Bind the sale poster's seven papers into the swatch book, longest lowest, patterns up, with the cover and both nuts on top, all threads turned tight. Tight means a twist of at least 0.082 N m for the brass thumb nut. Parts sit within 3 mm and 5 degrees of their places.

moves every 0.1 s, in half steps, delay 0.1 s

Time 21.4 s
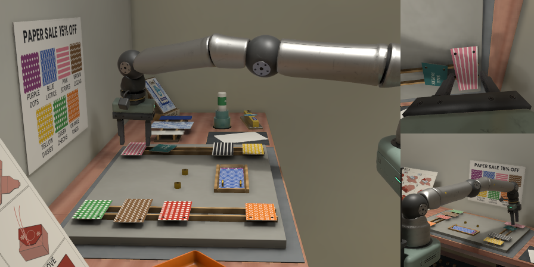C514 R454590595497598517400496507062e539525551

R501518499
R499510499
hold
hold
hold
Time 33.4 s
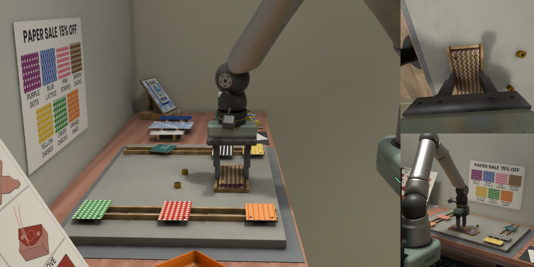C514 R518593529500600503400500507061e570465502

hold
R500500500
hold
hold
R500486500
R502474504
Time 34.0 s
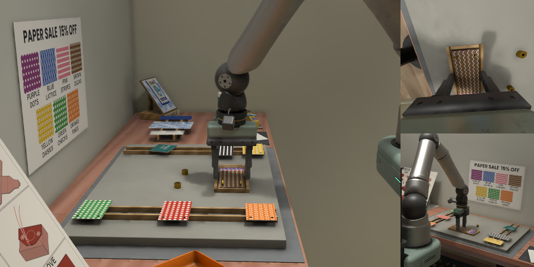C514 R518593529500600503400500507062e570465502

R508470527
R515474555
R525482582497500500500
R531490599
R533496606
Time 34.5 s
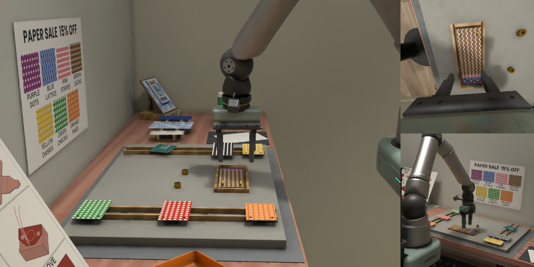C514 R522586543500600502400500507062e573460508

R533500606
R533500606497500500500
R533500606
R533504606
R532508602
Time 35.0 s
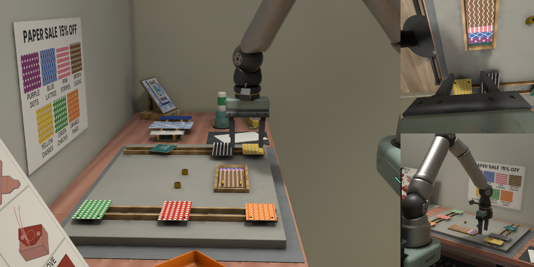C514 R531586572500600501400500507062e572459526

R527512584e487516547
R518514557500500500500e487516535
R508512529e491512522
R505508510e496506507
hold
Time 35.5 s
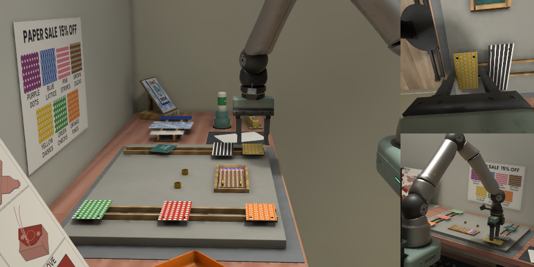C514 R537589589500600500400500507062e569462538

hold
hold
R500512500
R500522500500502500500
R500520500
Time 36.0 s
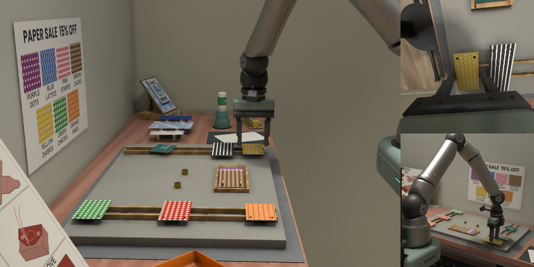C514 R537591589500600500400500507062e568463539

R499510499
hold
hold
hold
R500500500500500500497
R500500500500500500496
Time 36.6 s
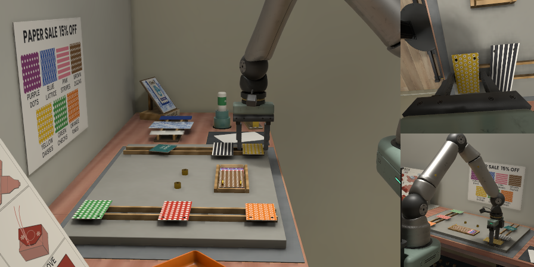C514 R537593589500600500400500508062e567465540

hold
R500500500500500500497
R500492500
R500478500
R497472486
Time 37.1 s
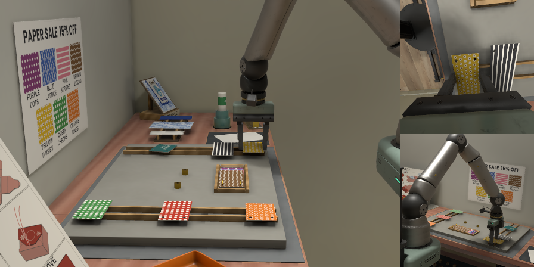C514 R537593589500600500400500508056e567464540

R490474464
R483480441
R475486423
R472494412
R472498409
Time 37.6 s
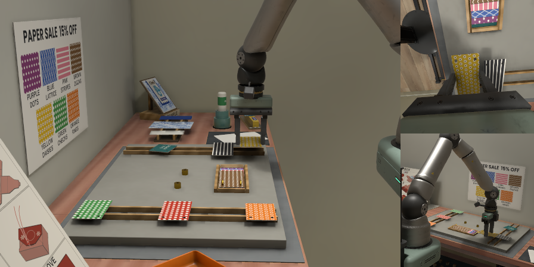C514 R533587577500600501400500508056e571460530

R472500409
R472500409
R472500409
R472500409
R472504409
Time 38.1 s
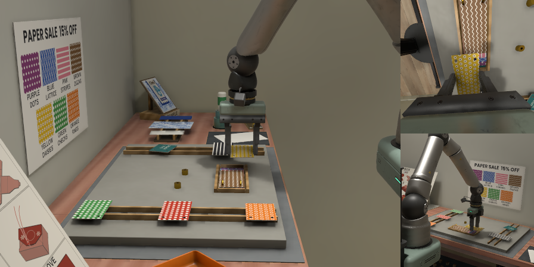C514 R525586552500600501400500508056e573459516

R472508409
R475512420
R482518440
R488518462
R495512485
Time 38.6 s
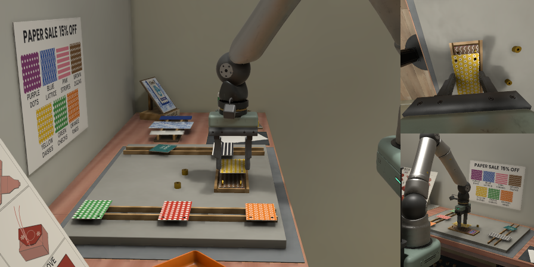C514 R518589530500600501400500508056e572462504

R499506499
hold
R500500500
hold
hold
hold
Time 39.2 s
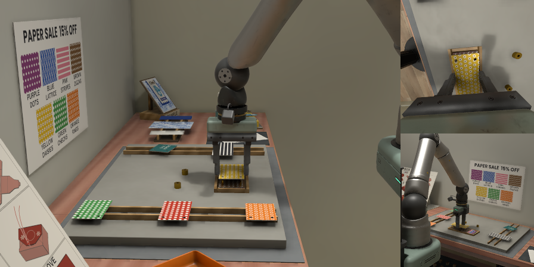C514 R518591528500600500400500508056e571463503

R500506500
R501510499
R500510500
R500508500506500500500
R500506500
hold
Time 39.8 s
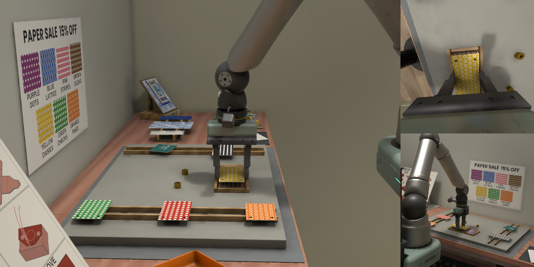C514 R518593528500600502400500508056e570464502

hold
hold
hold
hold
R500500500500500500506
hold
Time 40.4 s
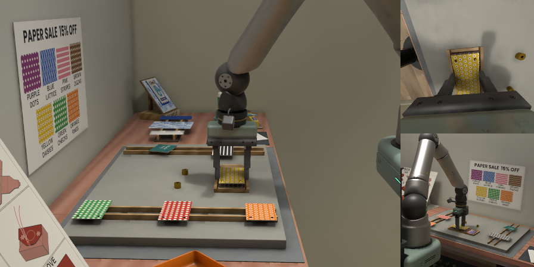C514 R518593528500600503400500508056e570465502

hold
hold
R500488500
R500478500
R500482500
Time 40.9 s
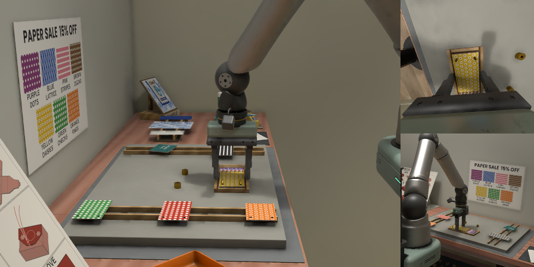C514 R518592528500600503400500508062e571464502

R499492501
hold
hold
hold
R475490486499500504500
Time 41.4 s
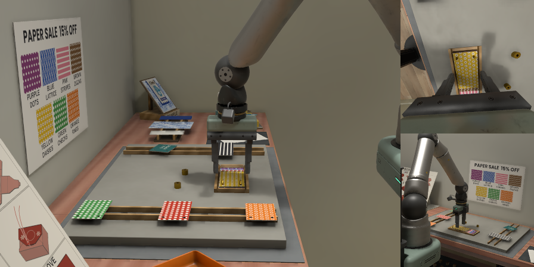C514 R518590528500600503400500508062e572463502

R449480470498500509500
R427484455495498506500
R415492447493498502500
R407498445492500500500e461544478
R408498443493500502500
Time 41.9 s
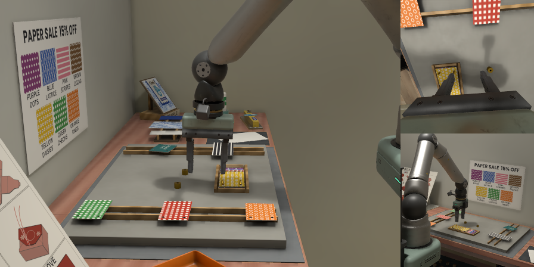C514 R500586517496600499400497507062e569467499

R408500443493500502500
R408500443492500500500
R407500445490500502500
R407500445492500503500
R410500445493500502500
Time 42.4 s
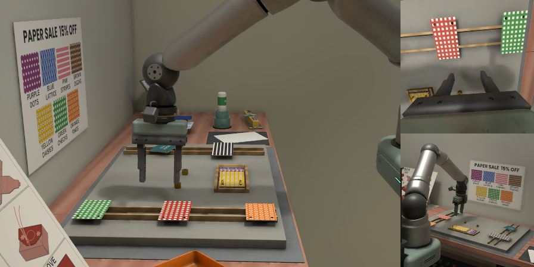C514 R475586502496600491400496507062e557482496

R410502445492500500500
R411504449492500503500
R414506452492500503500
R430508458493500502500
R448516468
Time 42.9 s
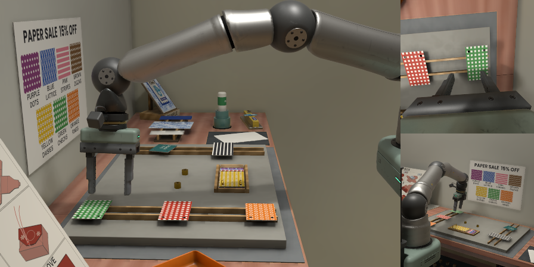C514 R451587487495599485400497507062e544506499

R467514480496500502500
R484510491
R494504497
hold
hold
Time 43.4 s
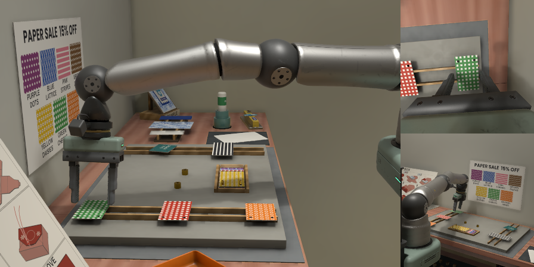C514 R446590484495598483400496507062e538524505

hold
hold
R499512501
R499522501
R500520500
R500510500
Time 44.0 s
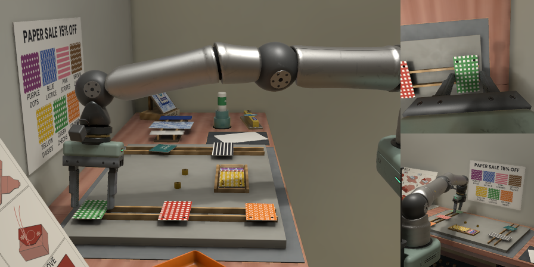C514 R445593484495598483400496508062e538526505

hold
hold
hold
R500500500500500500497
R500500500500500500496
hold
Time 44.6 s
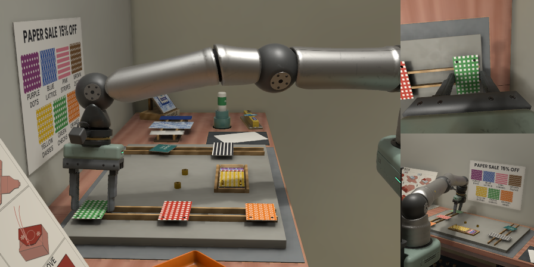C514 R445594484495598483400496507059e538527505

R500500500500500500497
R500498500
R500486500
R503472503
R517470511
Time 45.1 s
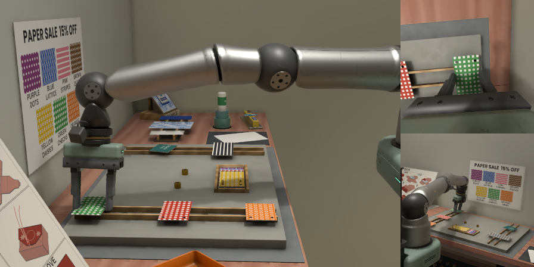C514 R445592484495598482400496508055e538526505

R531476517
R545482525
R563488535
R580492546
R589498551e548406489
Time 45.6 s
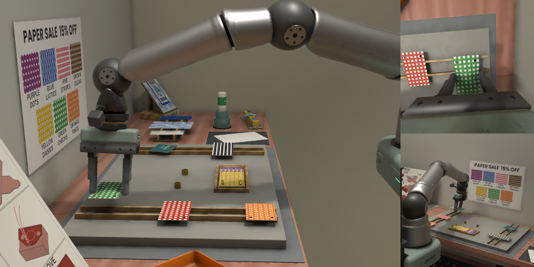C514 R455587490495598482400496508055e545501500

R593502555501500499500
R594500554
R595500557
R593502555
R593502555
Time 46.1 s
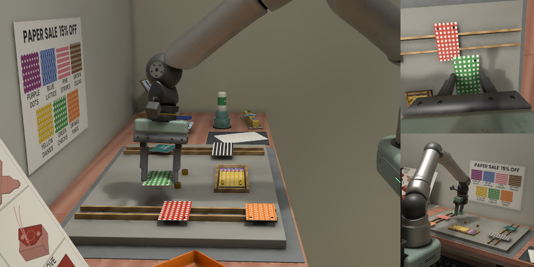C514 R480586504494598482400495507055e558478501

R593500555
R593502555
R592506554
R589510551
R573516542
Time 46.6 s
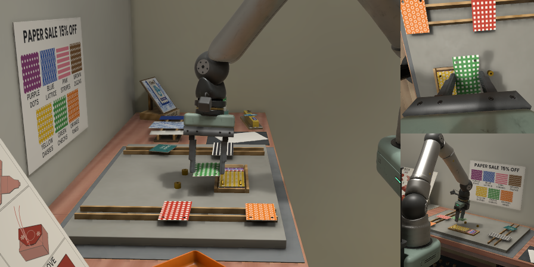C514 R506587519494598483400496507055e568464509

R551522530
R526518516
R509510505
hold
hold
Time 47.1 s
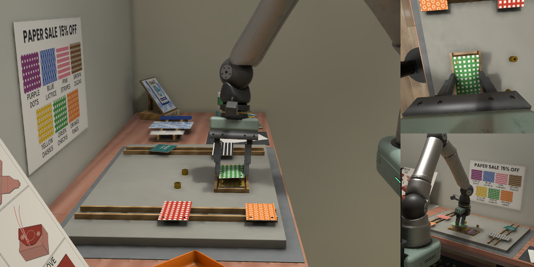C514 R518591526495598483400496507055e571461514

hold
R499504499
R500508500503500500500
R501508501513500498500
R501506501521502498500
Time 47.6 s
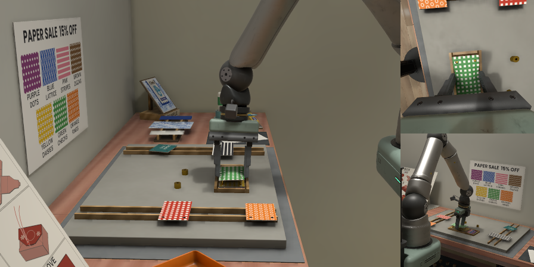C514 R518592526495599485400496507055e570461514

R499502499520502499500
R499500501513500501500
hold
hold
hold
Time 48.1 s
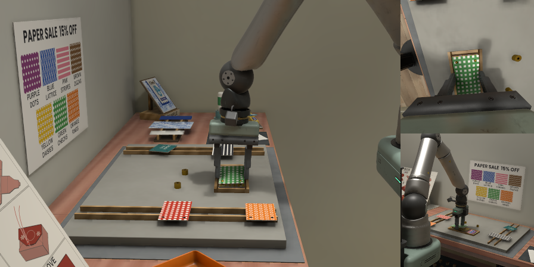C514 R518592526496600497400496507055e571462505

R500500500500500500507
hold
hold
hold
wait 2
R501486499500500494500
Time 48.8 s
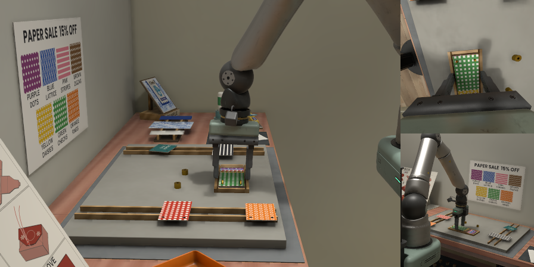C514 R518592526496600497400496507062e571462505

R503474494500500492500
R507472471
R512478446501500499500
R519488417
R521494400503500500500
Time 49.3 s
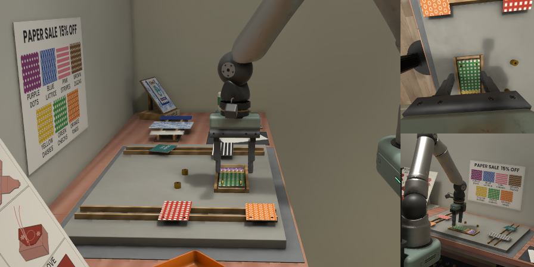C514 R519587520499600497400500507062e575460501

R523498394
R525500393501500499500e535504440
R523504391501500499500
R522506396503500500500
R517510416
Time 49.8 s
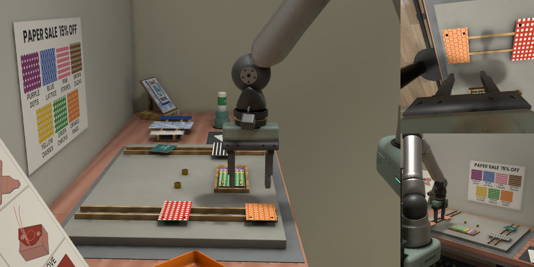C514 R525587491500600499400500507062e585460486

R513516439
R506514470
R502508491
hold
hold
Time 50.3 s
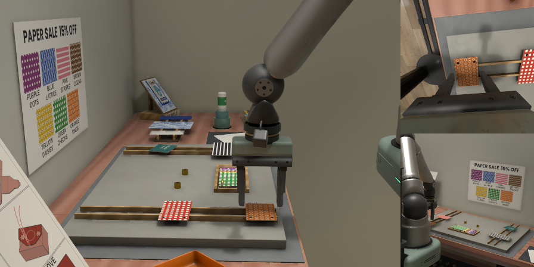C514 R528590477500600500400500508062e588463479

hold
R499512501
R499522501
R500518500
R500508500
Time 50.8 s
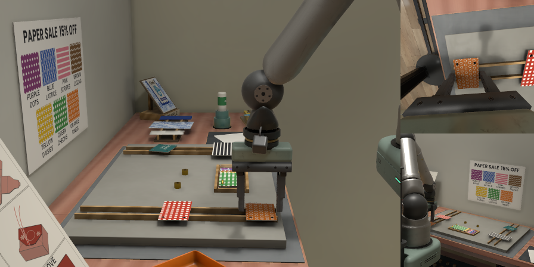C514 R528593478500600500400500508062e587464478

R500504500
hold
hold
hold
R500500500500500500497
R500500500500500500496
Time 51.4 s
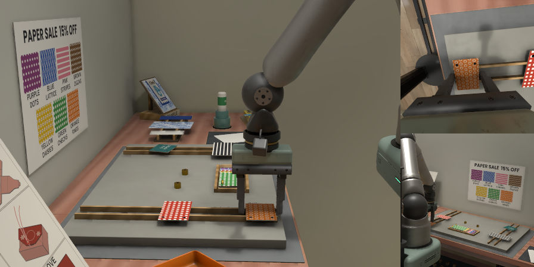C514 R528593478500600500400500507062e586465478

hold
R500500500500500500497
R500492500
R500478500
R498470514
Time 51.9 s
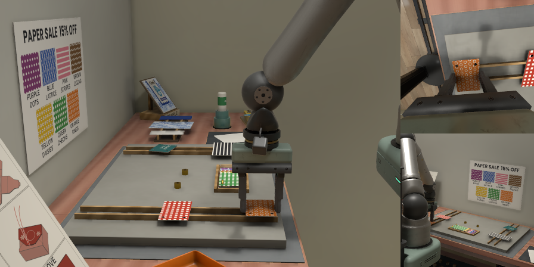C514 R528592478500600500400500507055e586464478

R491472540
R483480569
R479488589
R476494600
R475498604
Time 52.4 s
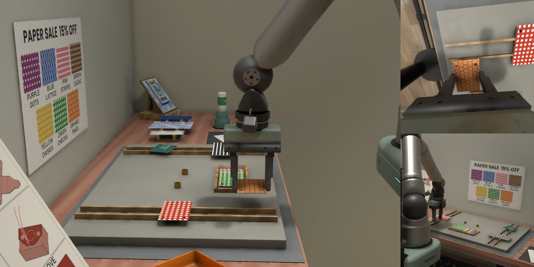C514 R525586494500600500400500507055e585460486

R477502606
R475506604
R479512592
R485518570
R491520543
